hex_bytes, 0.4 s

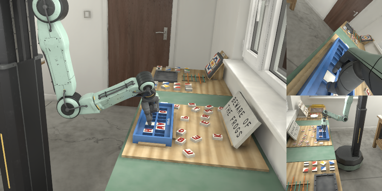R 54 559 1231, 16 99 -2, 13 0 99, 21, tips 20 28 149, 20 82 150, 8 54 75, -14 52 67. Base. Camera 614, 1 33 94, 100 -3 0

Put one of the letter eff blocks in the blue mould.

6CF6C872D8368359B3B757FF7B480080A8688008007F889480E7E6889800800800
